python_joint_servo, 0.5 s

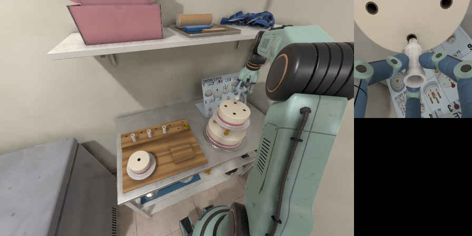R joints 39 22 72 6 72 -54, 454 -350 315, 11 -7 -99, 97 24 9, 15, tips 0 -14 146, 14 8 146, -14 8 146. Torso joints 280. Base. Head -21 45. Camera 48 181 683, 66 -25 -71, -36 -93 0
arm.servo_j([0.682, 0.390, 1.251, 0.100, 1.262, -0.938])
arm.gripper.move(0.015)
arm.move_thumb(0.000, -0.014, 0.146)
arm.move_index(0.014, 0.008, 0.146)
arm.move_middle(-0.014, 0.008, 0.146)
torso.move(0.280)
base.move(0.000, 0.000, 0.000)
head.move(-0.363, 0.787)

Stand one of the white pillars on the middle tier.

arm.servo_j([0.678, 0.400, 1.330, 0.103, 1.173, -0.945])
arm.gripper.move(0.000)
arm.move_thumb(0.000, -0.004, 0.142)
arm.move_index(0.002, 0.002, 0.140)
arm.move_middle(-0.002, 0.001, 0.140)
